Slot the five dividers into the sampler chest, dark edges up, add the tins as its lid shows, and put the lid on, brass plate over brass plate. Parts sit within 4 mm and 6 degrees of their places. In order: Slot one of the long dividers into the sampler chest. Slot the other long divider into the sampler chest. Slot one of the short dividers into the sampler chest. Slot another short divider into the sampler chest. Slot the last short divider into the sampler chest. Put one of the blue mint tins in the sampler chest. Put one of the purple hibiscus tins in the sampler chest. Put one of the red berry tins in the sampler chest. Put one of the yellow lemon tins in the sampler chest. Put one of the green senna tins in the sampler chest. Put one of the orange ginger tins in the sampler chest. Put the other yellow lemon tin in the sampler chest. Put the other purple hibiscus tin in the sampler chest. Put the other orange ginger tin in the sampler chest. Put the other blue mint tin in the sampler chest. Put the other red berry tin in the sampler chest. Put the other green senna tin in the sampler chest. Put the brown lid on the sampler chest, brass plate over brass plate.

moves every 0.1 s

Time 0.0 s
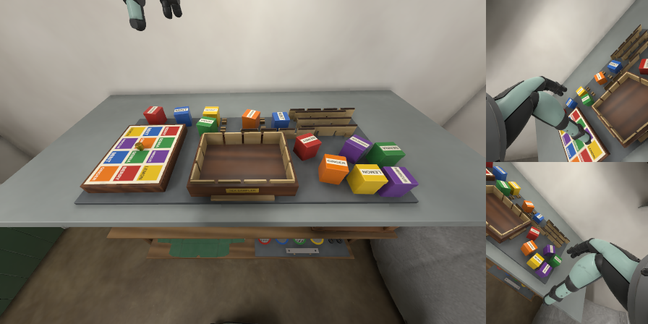C547 R571513277500600500506500600081t513490603i518589604m503590605e624510224 L476504313500600500494500400081t513510603i518411604m503410605e411494270

R499498499 L499499499
B505502500
B517505500
B530510500
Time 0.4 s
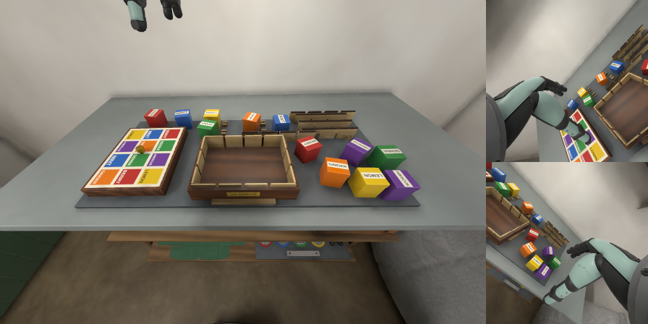C546 R571513277500600501506499600081t513490603i518589604m503590605e624511225 L476504314500600501494501400081t513510603i518411604m503410605e411495271

B539513499
B539512499
B530509500
B514505500
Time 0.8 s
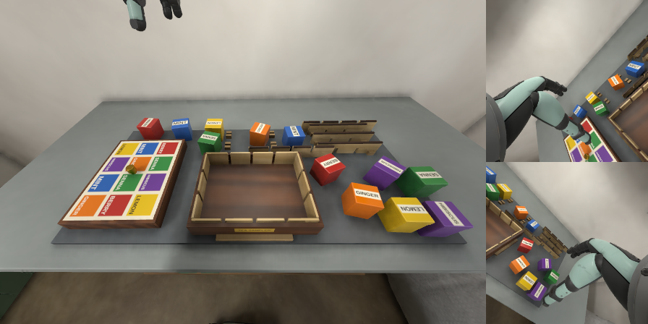C548 R571513276500600499506501600081t513490603i518589604m503590605e625509220 L476505313500600499494499400081t513510603i518411604m503410605e412494266

R502495487
hold
L501498497
hold
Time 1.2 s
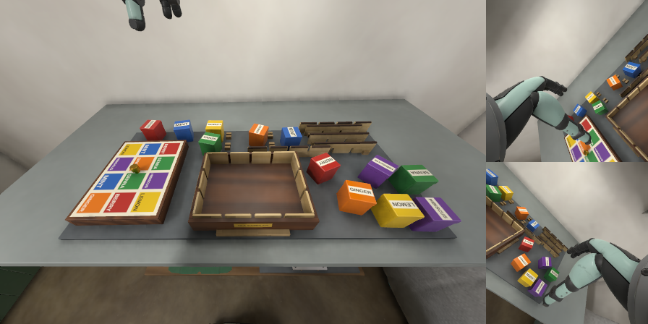C547 R571513277500600500506500600081t513490603i518589604m503590605e624510225 L476504313500600500494500400081t513510603i518411604m503410605e411495271

hold
hold
hold
hold
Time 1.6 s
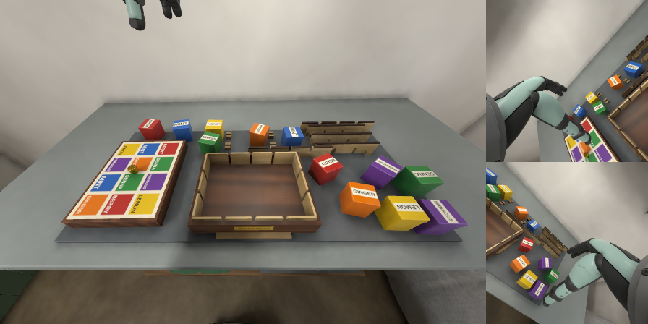C547 R571513277500600500506500600081t513490603i518589604m503590605e624510224 L476504313500600500494500400081t513510603i518411604m503410605e411494269

hold
L499499500
R499495499 L499495499e500496498
R499488496501500500500e500490499 L499488496501500500500e500486492
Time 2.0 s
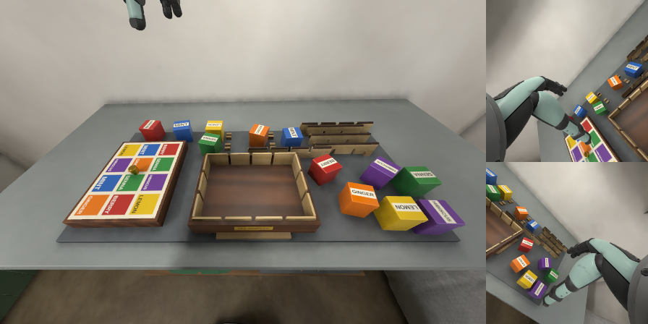C547 R571513277500600500506500600081t513490603i518589604m503590605e624511224 L476504313500600500494500400081t513510603i518411604m503410605e412495269

R499480494e500483496 L499480494e500477489
R499476494e499476494 L499475494e501473488
R499472496e498473495 L499472496e503472489
R499474499e498474496 L499475499e503475492
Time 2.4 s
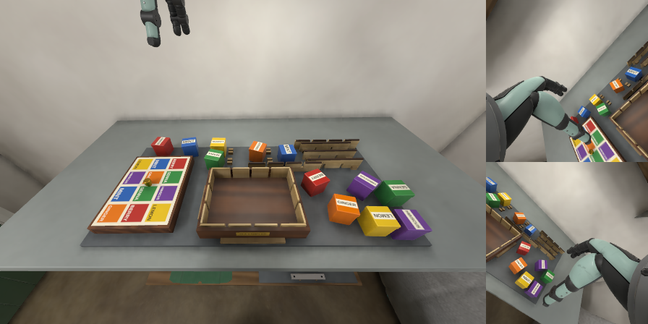C543 R571514283500600501506499600081t513490603i518589604m503590605e624514230 L477505319500600501494501400081t513510603i518411604m503410605e412495271

R499477501e498476496 L499478501e502477493
R499481501e499478495 L499481501501500500500e502479494
R499482499501500500500e500479494 L499482500e501480495
R499479498e499477495 L500480498e502479495
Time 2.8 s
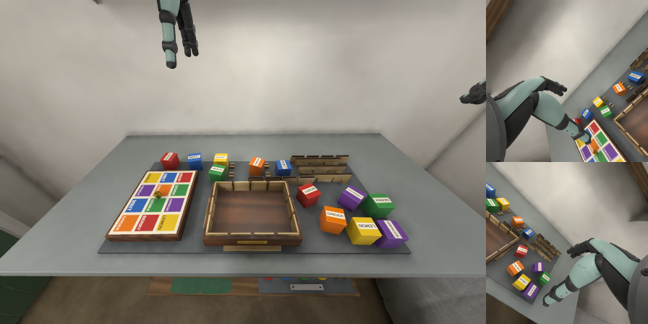C540 R572518290500600501506499600081t513490603i518589604m503590605e624516233 L477509327499600501494501400081t513510603i518411604m503410605e413497274

R499478499e499476496 L499478498e503478495
R499480499e499477496 L499480499e503479495
R499481500e499478496 L499482501e503480496
R499481501e498478497 L499482501e503481497
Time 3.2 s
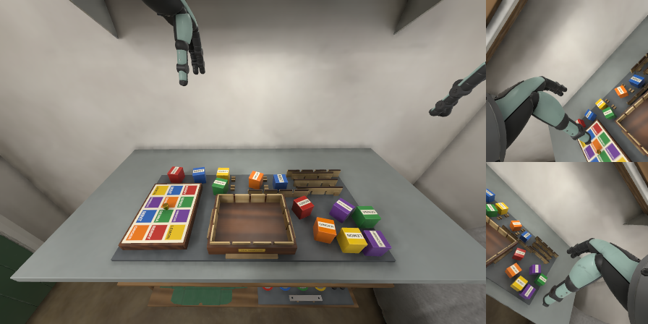C537 R572522297500600501506499600081t513490603i518589604m503590605e624517238 L478512334500600501494501400081t513510603i518411604m503410605e415499279

R499480501e498478498 L499481501499500500500e503481497
R499480500500500500500e498478499 L499481501e504480497
R499482500e499479498 L500483500e502481497
R499487500499500500500e500482498 L499488500e500484498
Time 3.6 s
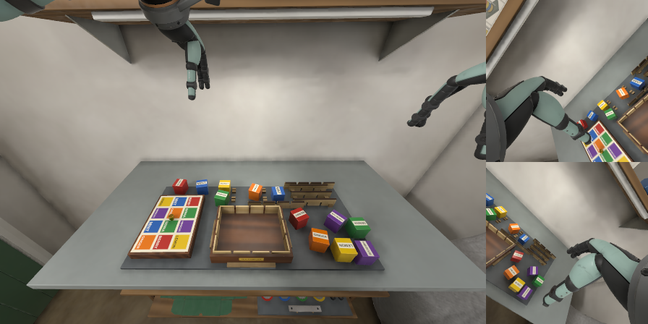C534 R573526304500600501506499600081t513490603i518589604m503590605e624519242 L478517341499600500494500400081t513510603i518411604m503410605e416502283

R499494501 L499495501
R499499501
L499500501
hold
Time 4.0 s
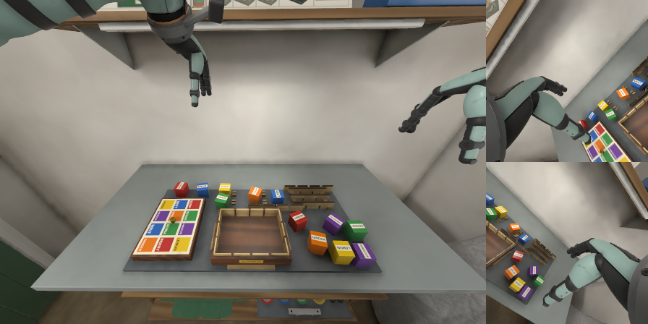C534 R573527306500600500506500600081t513490603i518589604m503590605e624519243 L478519343499600500494500400081t513510603i518411604m503410605e416502284

hold
hold
R498498500
R495501512501499499500
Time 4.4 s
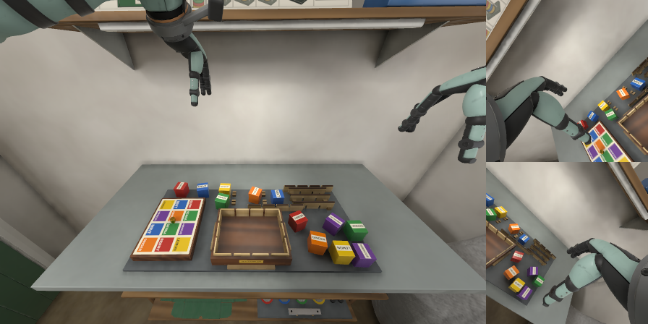C534 R572527307500600500506500600081t513490603i518589604m503590605e624519244 L478518342499600501494500400081t513510603i518411604m503410605e416502284

R490506531
R484514550502498499500e486508543
R477525564502497499500e480516555
R471539573502496500500e474528562
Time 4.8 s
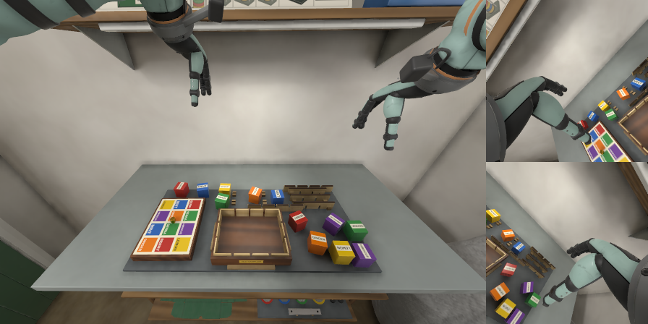C534 R565537331501600501502499600081t513490603i518589604m503590605e618522261 L478519342499600500494500400081t513510603i518411604m503410605e416502284

R466554574503496500500e471542561
R464569569502497501500e467555556
R464578559501497501500e464561547
R465581545501498501500e465562534
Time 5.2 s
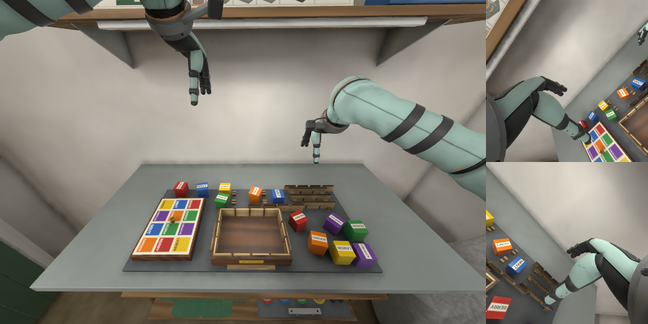C534 R550568360500600501497499600081t513490603i518589604m503590605e604543285 L478518342500600500494500400081t513510603i518411604m503410605e416502283

R470574530500499500500e468558522
R476561517500499500500e474547513
R484540508e483531506
R493518502
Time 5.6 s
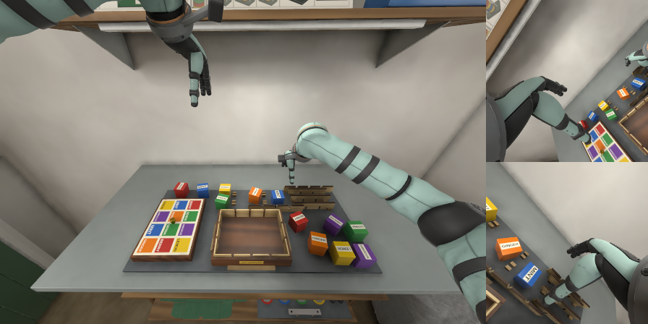C534 R541592367500600500496500600081t513490603i518589604m503590605e593563291 L478519342500600500494500400081t513510603i518411604m503410605e416502283

hold
R500499499500500500500
hold
R499498499
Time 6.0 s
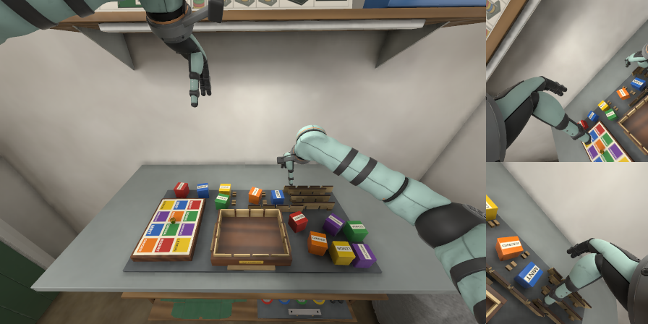C534 R541592368500600500496500600081t513490603i518589604m503590605e593564292 L478519342500600500494500400081t513510603i518411604m503410605e416502284

hold
Li501500500
Lm501500500
Li502500500m502500500
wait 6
Ri501500500
Rm501500500
Ri502500500m502500500
hold
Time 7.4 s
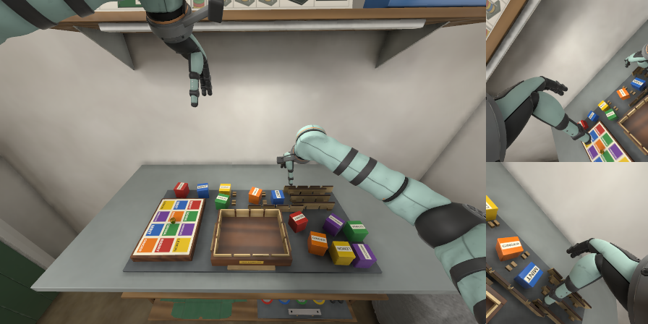C534 R541592368500600500496500600081t513490603i520589604m505590605e593564292 L478519342500600500494500400081t513510603i520411604m505410605e416502283

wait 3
R499499499i500499501m500499500 Li500501500
R494501499t500506501i500491501m500494500 L500499504t500494501i500509501m500506500
R489506499t500511501i500486501m500488500 L500501511500499500500t500489501i500514501m500512500
R488517500t500512501m500488500 L500505523501498499500t500488501i500514501m500512500
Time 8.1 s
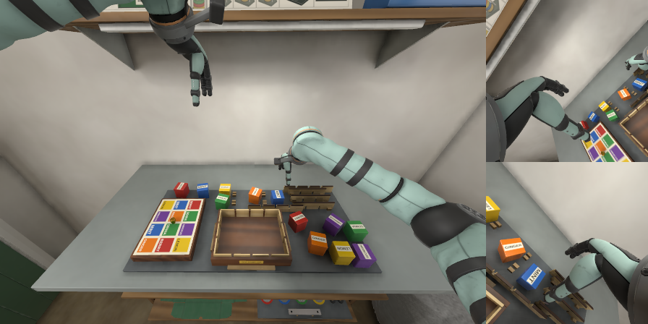C534 R538594368500600500496500600075t513495604i520581606m505584605e591565293 L478519345500600500494500400075t513505604i520419605m505416605e417502285

R490528500t500505500i500497499m500494500 L501510534503497499500t500488500i500512500m500512500
R495535499t500504500i500498500m500495500 L501518533503497500500t500489500i500511500m500512500
R498535499t500503500m500499500 L500526525502498500500t500488500i500511500m500512500
R500527498t500508501i500495501m500496500 L500535513t500487500i500512500m500512500
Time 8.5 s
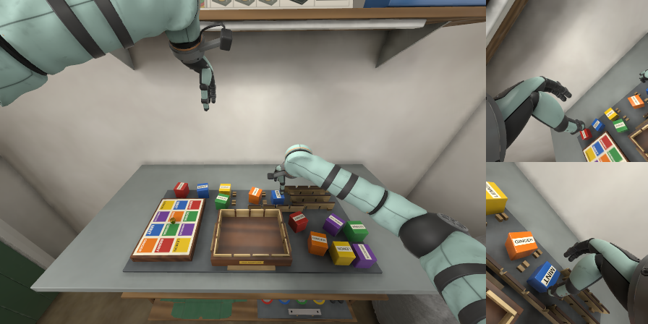C534 R535608368500600500496500600061t513502605i520575605m505576605e589573291 L479527358500600503498503400047t513492605i520434606m505431605e421508291

R500517498501500500500t500501500i500499500m500499500 L500542503t500489500i500512500m500512500
R499507498t500504500i500498500m500497500 L499549499t500490500i500506500m500512500
R499501498t500498499i500502499m500499500 L499556498501500500500t500491500i500505500m500505500
Rm501500500 L499559499t500497500m500505500
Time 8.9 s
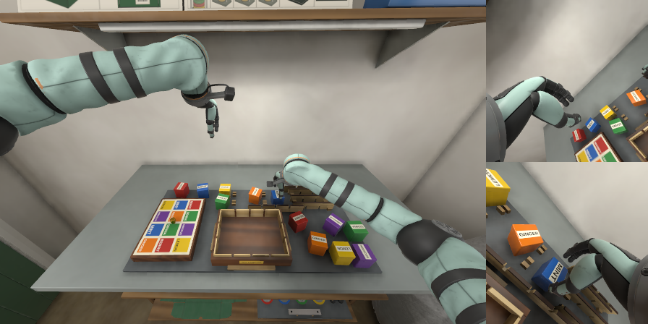C534 R536614368500600500496500600055t513506605i520573605m505574605e589576291 L479550360500600504499504400023t513479605i520444606m505444605e416517294

Rt500498500m500501500 L500560499t500496500m500502500
L501559499t500497499i500503499m500504499
L500557498t500498500i500501500m500501500
L500552498
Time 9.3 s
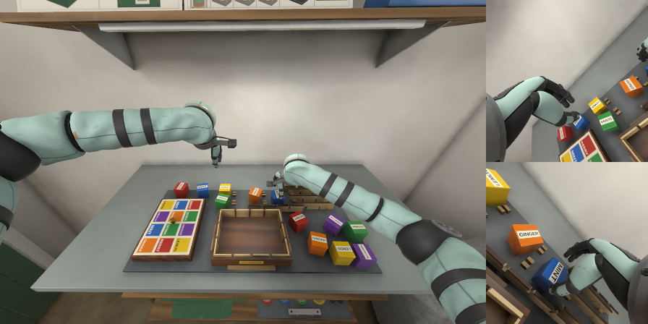C534 R535614368500600500496500600058t513504605i520575605m505575605e589575291 L479577360500600504499504400016t513475604i520447605m505447605e412529298

L500546498i500499500
L500539499
L500532499e503516505
L500525498
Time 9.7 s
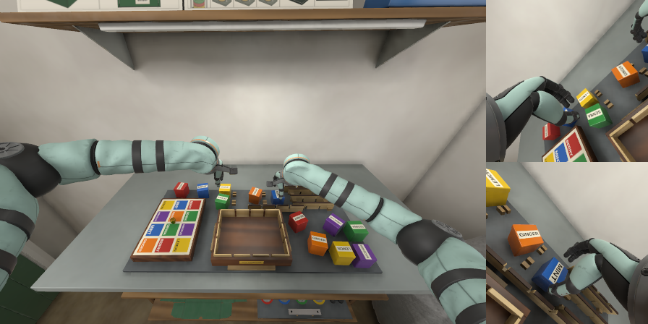C534 R535614368500600500496500600058t513504605i520575605m505575605e589575291 L479595360500600504498504400017t513476605i520446605m505446605e413538300

L500518498
L500512499
L500506499
L500502499
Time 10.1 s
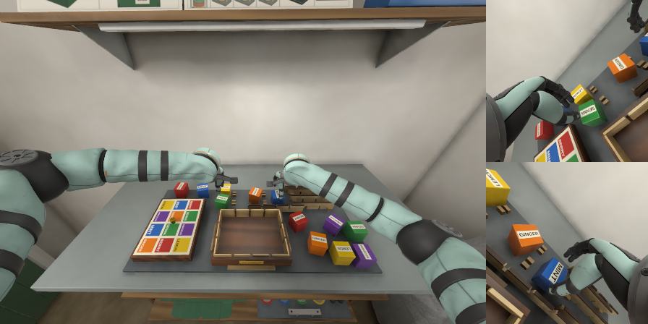C534 R535614368500600500496500600058t513504605i520575605m505575605e589575291 L479602360500600504498504400017t513476605i520446605m505446605e413541301

hold
hold
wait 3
R500497498 L500497498
hold
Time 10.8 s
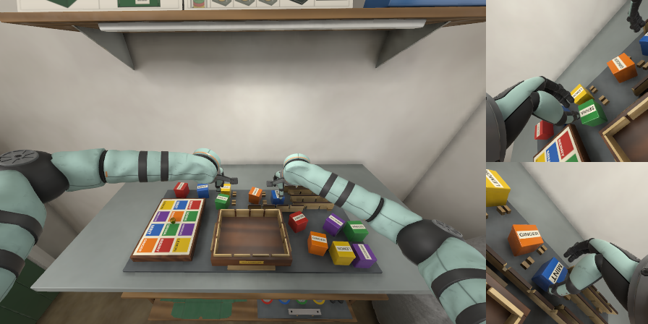C534 R535613368500600500496500600058t513504605i520575605m505575605e589575291 L479602360500600504498504400017t513476605i520446605m505446605e413541301

hold
hold
R500501499
R500505499500499501500t500502500i500496501m500497500
R500509499t500504500i500494501m500495500
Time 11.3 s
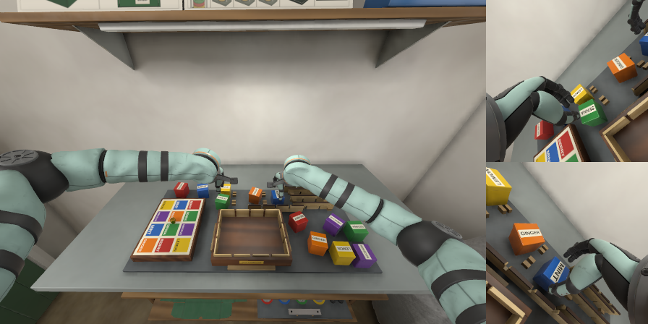C534 R535615368499600500495500600056t513505605i520573605m505574605e589576290 L479602360500600504498504400017t513476605i520446605m505446605e413541301

R501511499t500504500i500494500 L500498498
R500509498t500504500i500496500m500495500
R500505498t500504500i500496500m500495500
Rt500504500i500495500m500495500
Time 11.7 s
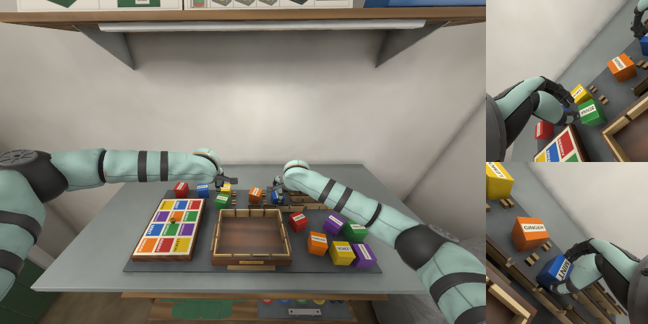C534 R535619368499600500495500600046t513509605i520567606m505568605e589578290 L479602359500600504498504400017t513476605i520446605m505446605e413541301

Rt500504500i500495500m500495500
Rt500504500i500498500m500495500
Rm500499500
Rt500508499i500497499m500498499
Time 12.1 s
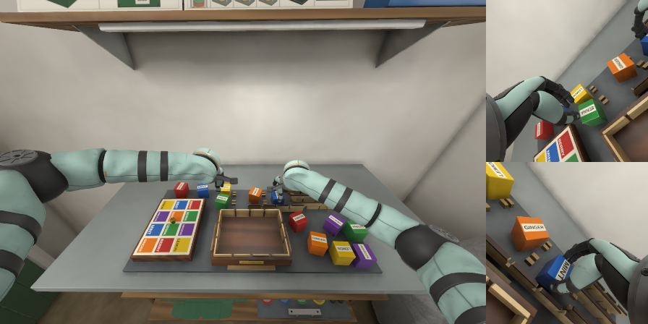C534 R535619368499600500495500600043t513510605i520565606m505565606e589578290 L479602360500600504498504400017t513476605i520446605m505446605e413541301

Rt500512498i500495499m500496498
hold
R500498499t501512499i499494500m500494499
R500496500t501511499
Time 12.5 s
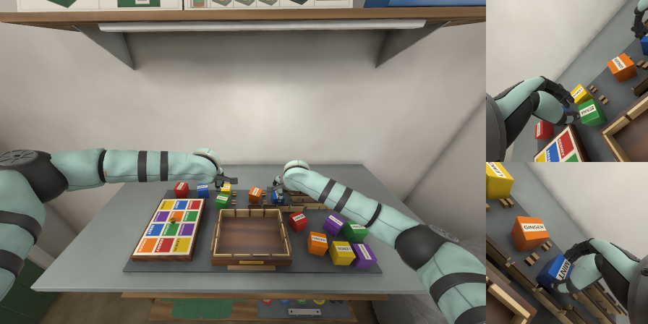C534 R536619368499600500495500600041t513512604i520565605m505566605e589578290 L479602359500600504498504400017t513476605i520446605m505446605e413541301

R500495503i499493499
R500496509
R500498514
R500499514
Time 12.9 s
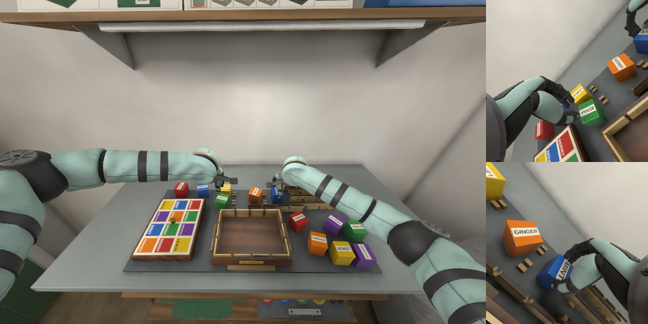C534 R536619373499600500495500600041t513511604i520565605m505565605e586577291 L479602360500600504498504400017t513476605i520446605m505446605e413541301

R500499510t501509499i500496499m500496499
R499499504t500503500i500499500m500499500
R500500500t500499500i500501500m500501500
Rt500499500i500501500m500501500
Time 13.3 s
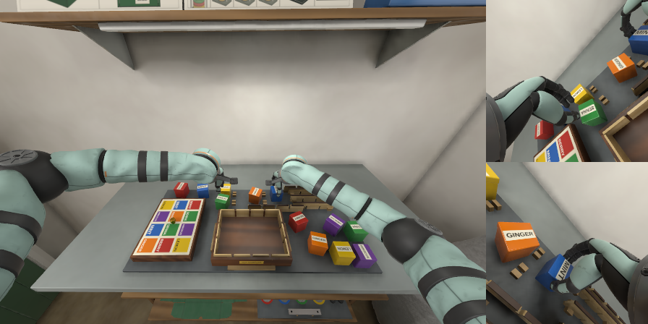C534 R536619375499600500495500600044t513510605i520566605m505566605e583577292 L479602359500600504498504400017t513476605i520446605m505446605e413541301

R501497499t500498500i500502500m500502500
R500490499t500498500i500502500m500503500
R500483498t500495500i500506500m500506500
R500475498t500495500i500506500m500506500
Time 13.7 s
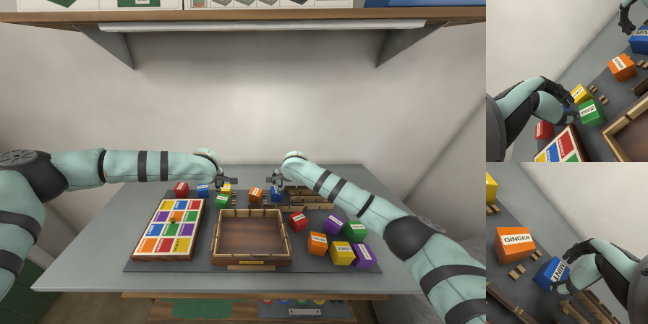C534 R536614375499600500495500600051t513507605i520570605m505570605e584575293 L479602359500600504498504400017t513476605i520446605m505446605e413541301

R500471499t500497500i500505500
R500478499
R500487499
hold
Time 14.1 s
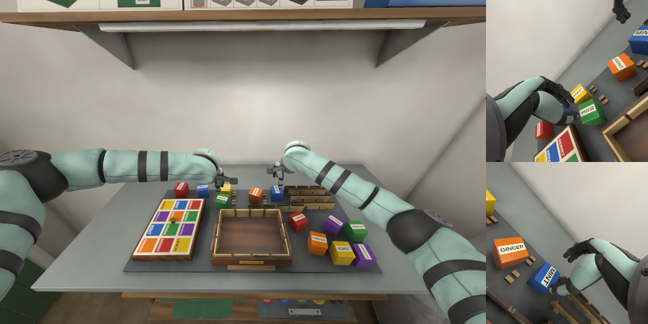C534 R536607375499600500495500600056t513505605i520573605m505573605e584571294 L479602359500600504498504400017t513476605i520446605m505446605e413541301

hold
hold
R505498499t500506500i500494500m500494500 L505498499
R512498500t500512500i500489500m500489500 L512498498
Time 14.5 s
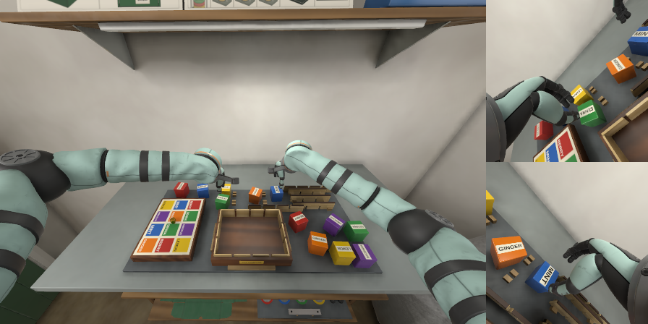C534 R537606375499600500495500600051t513507605i520571605m505571605e585571294 L480602359500600504498504400017t513476605i520446605m505446605e414541301

R527498502501501499500t500512500i500488500m500488500 L527499498
R541499504t500511500i500488500m500488500 L541500497
R550499505501502500500t500510500i500490500 L550503496
R554499505t500508500i500495500m500494500 L554506496
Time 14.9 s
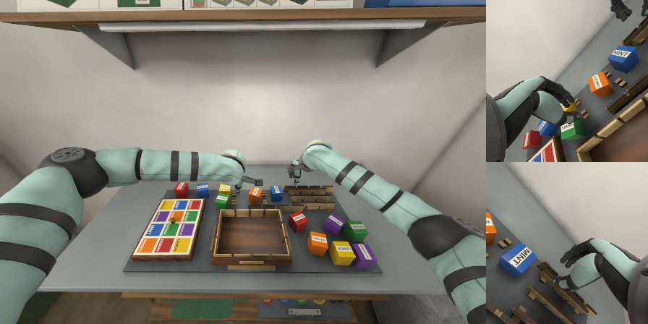C534 R555607378500600502498498600024t513520605i520557605m505558606e592571290 L499603359500600504499504400017t513476605i520446605m505446605e427543306

R554498506502502500500t500504500i500496500m500496500 L555511497e552510507
R553498506m500498500 L554515496501500499500
R552502506501501500500t500505499i500496500m500497499 L553518496
R551507505501502499500t500501500i500499500e509498494 L552519496
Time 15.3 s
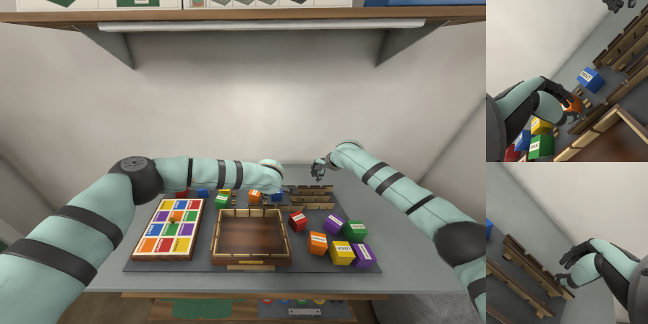C534 R579608381500600503500497600017t513525604i520553605m505554605e600571285 L523611357500600504499504400017t513476605i520446605m505446605e450548307

R546515505502502499500m500499500 L546517497
R538520504i500501500 L538513497
R525517502 L525508497
R511509500 L512504498
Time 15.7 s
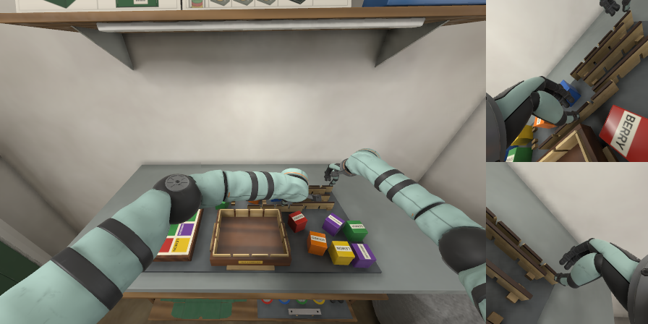C534 R594616383500600505501495600017t513524605i520554605m505554605e601572284 L537616356500600504499504400017t513476605i520446605m505446605e468556303

R502503499501501499500 L503502499
hold
R499498498
L499498499
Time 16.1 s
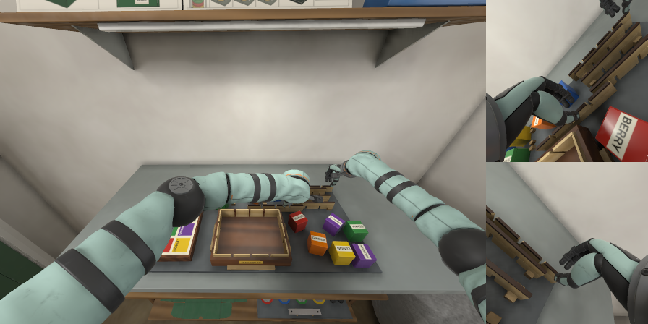C534 R595617383501600505501495600017t513524605i520554605m505554605e602573284 L538617357501600504499504400017t513476605i520446605m505446605e470557302

hold
hold
hold
hold
R497497498 L498498499
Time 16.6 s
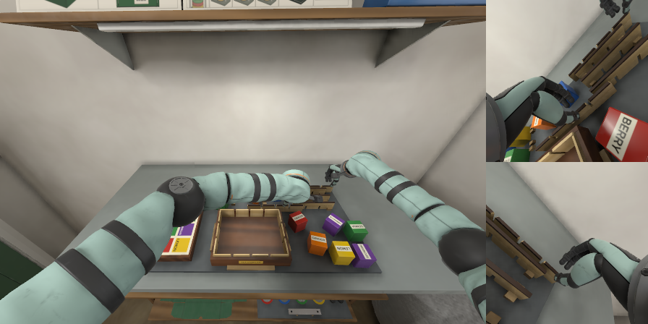C534 R595617383501600505502495600017t513524605i520554605m505554605e602573283 L538617357501600504499504400017t513476605i520446605m505446605e470557302

L497498499
hold
R498498499
hold
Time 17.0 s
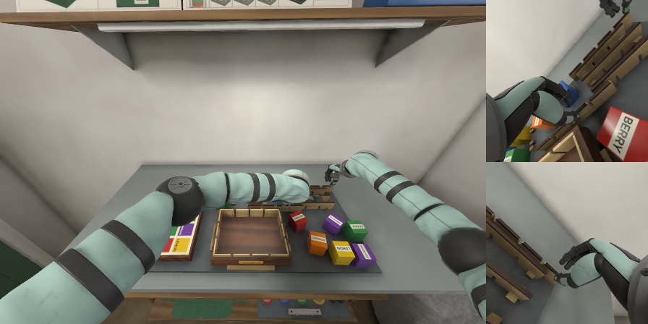C534 R594617383501600505501495600017t513524605i520554605m505554605e602573284 L538617357501600504499504400017t513476605i520446605m505446605e470557302

hold
L498501498
L498505498t500496500i500502500m500503500
L499510498501499501500t500494500i500504500m500505500
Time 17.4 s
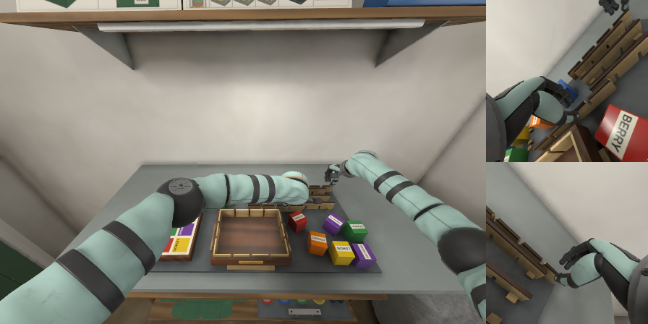C534 R594617383501600505502495600017t513524605i520554605m505554605e602573284 L538619357501600505499505400015t513474605i520447605m505447606e470557302

L499514498i500504500m500505500
L499512498500500500500t500494500i500505500m500506500
L498507499t500495500i500505500m500506500
L499503499t500495500i500505500m500506500
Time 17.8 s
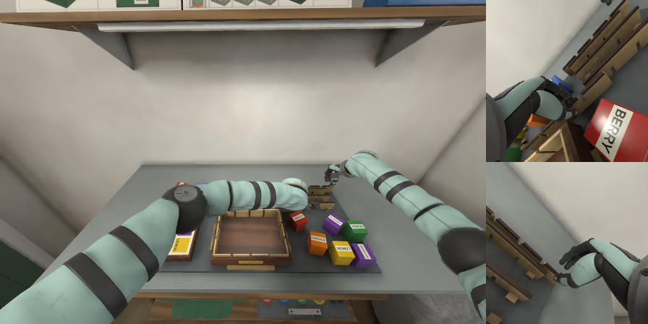C534 R594617383501600505502495600017t513524605i520554605m505554605e602573284 L538624357500600505499505400003t513469605i520452605m505453606e471561301

Lt500499500i500505500m500501500
Li500505500m500500499
Lt500493498i500501499m500504498
Lt501491497i499501499m500505498
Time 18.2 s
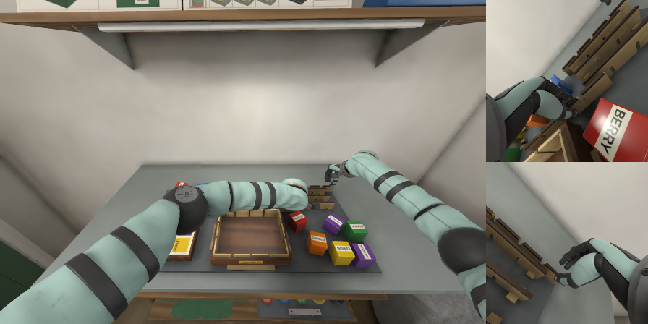C534 R594617383501600505502495600017t513524605i520554605m505554605e602573284 L538624357500600505499505400002t513469605i520454606m506454606e471561301

hold
L498498498i499503499
R499497498 Lm499505498
hold
